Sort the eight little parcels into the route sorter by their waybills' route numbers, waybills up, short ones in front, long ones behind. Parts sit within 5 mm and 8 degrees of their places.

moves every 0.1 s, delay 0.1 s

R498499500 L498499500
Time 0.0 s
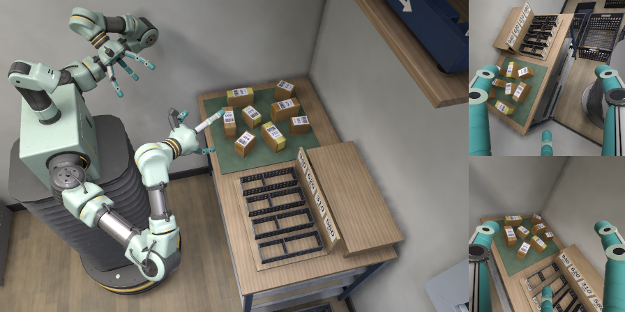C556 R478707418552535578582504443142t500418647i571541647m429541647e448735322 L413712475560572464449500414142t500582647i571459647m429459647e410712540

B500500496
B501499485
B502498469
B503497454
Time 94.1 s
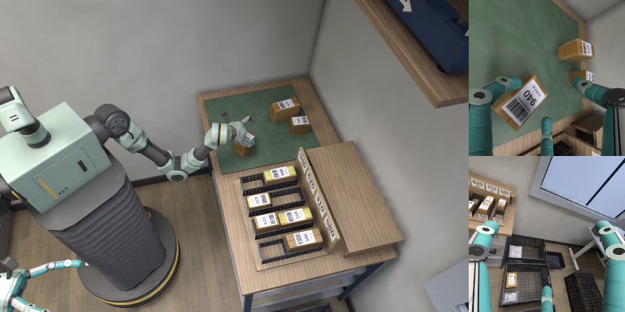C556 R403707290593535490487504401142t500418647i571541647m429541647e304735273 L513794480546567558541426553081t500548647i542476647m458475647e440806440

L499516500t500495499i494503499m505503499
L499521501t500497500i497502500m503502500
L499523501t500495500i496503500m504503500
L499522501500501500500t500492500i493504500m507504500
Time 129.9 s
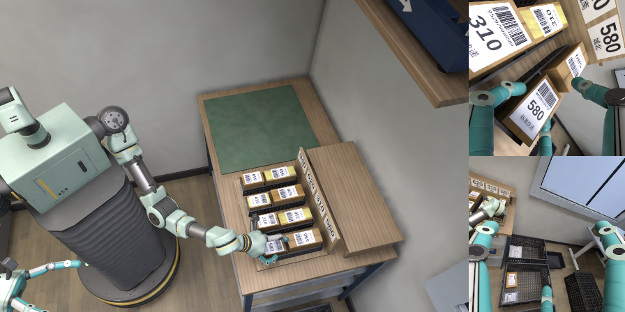C556 R403707290593535490487505401142t500418647i571541647m429541647e304735273 L538804357575563518561423515071t500548646i533475646m467476646e435784381

Li499495500m504496499
Li501495501m503496500
Li502495501m502496500
Li504495501m501496500
Li505495501m500496501
Li506495501m499496501
Li507495501m498496501
Li508495500m497496500
Li509496500m496497500
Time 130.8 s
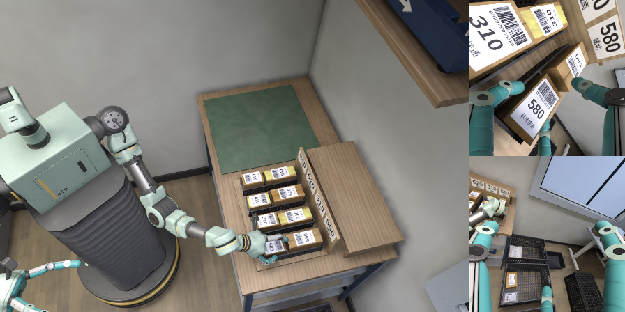C556 R403707290593535490487505401142t500418647i571541647m429541647e304735273 L538804357575563518562423515074t500548646i536474647m465474646e435784381

Li505502500m494497500
Li501505500m493497501
L500499501m492497501
L500493501m496500500
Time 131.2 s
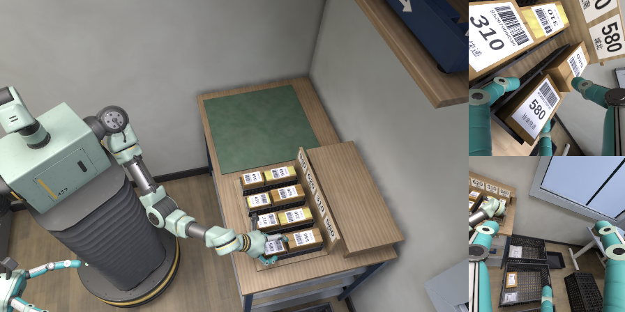C556 R403707290593535490487505401142t500418647i571541647m429541647e304735273 L538805357575564518562423515082t500548646i543474647m460473647e435785382

L500484501i499501500m499503500
L500474502m501503500
L499462502
L498450502
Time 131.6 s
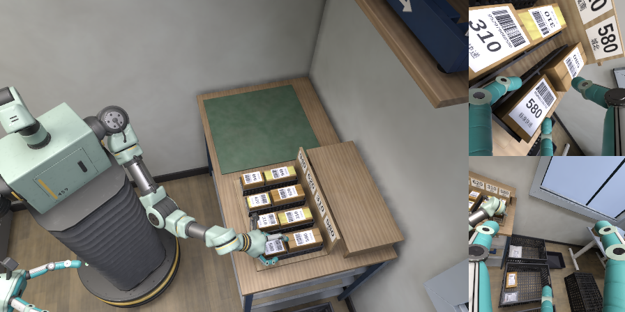C556 R403707290593535490487505401142t500418647i571541647m429541647e304735273 L538800357575564518562423515081t500548646i542476647m458475647e435783380

L496440500
L492436499
L485438498e503475482
L475448496e500485489
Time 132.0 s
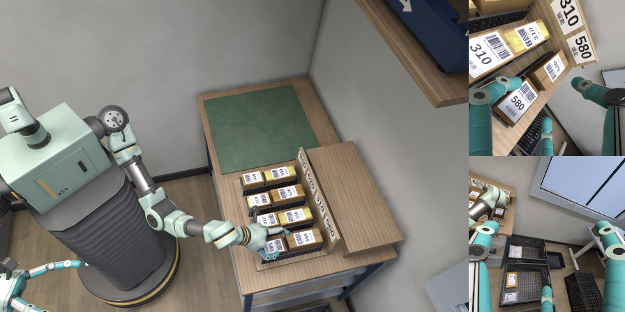C556 R403707290593535490487505401142t500418647i571541647m429541647e304735273 L537783356575564517562423515081t500548646i542476647m458475647e436775374

L468462495e498496495
L465478494e495505500
L469490495e495508503
L476496496e497508504
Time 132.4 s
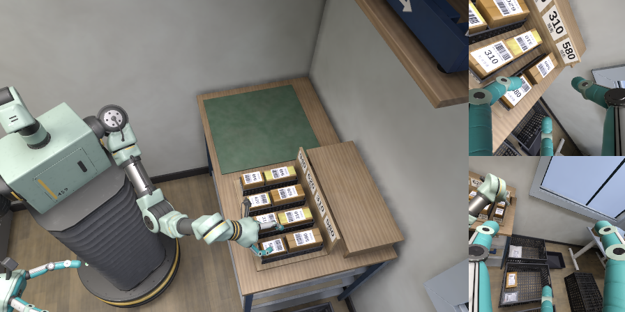C556 R403707290593535490487505401142t500418647i571541647m429541647e304735273 L527771354575564518562423515081t500548646i542476647m458475647e434776373

L484498498e499505503
Le501502502
hold
L499498501
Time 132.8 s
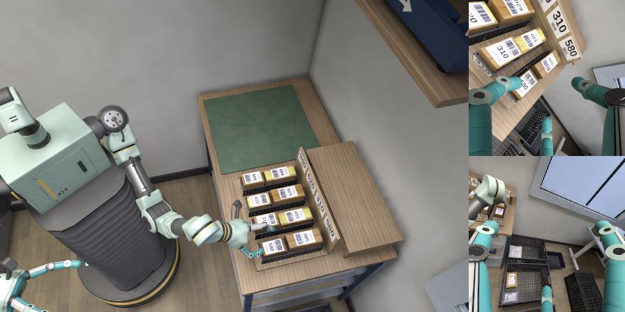C556 R403707290593535490487505401142t500418647i571541647m429541647e304735273 L522771353575564518562423515081t500548646i542476647m458475647e433778374

hold
hold
hold
hold
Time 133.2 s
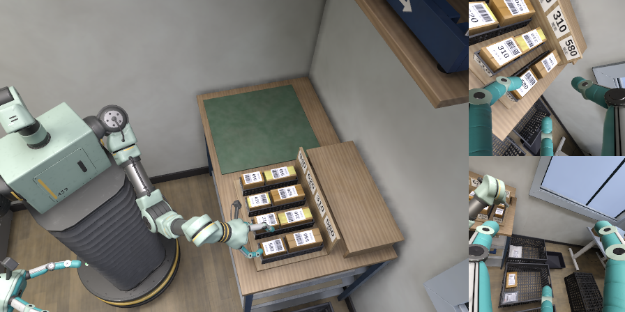C556 R403707290593535490487505401142t500418647i571541647m429541647e304735273 L522771353575564518562423515081t500548646i542476647m458475647e433777374

hold
hold
hold
hold
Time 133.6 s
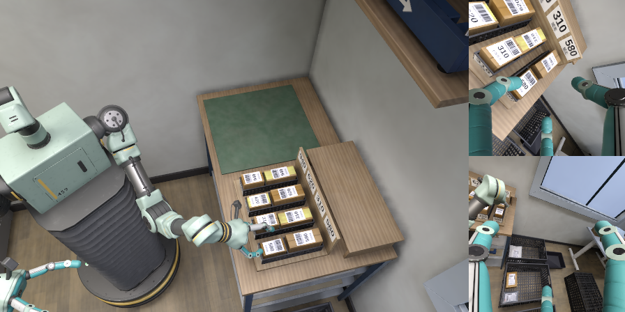C556 R403707290593535490487505401142t500418647i571541647m429541647e304735273 L522771353575564518562423515081t500548646i542476647m458475647e433777374

done
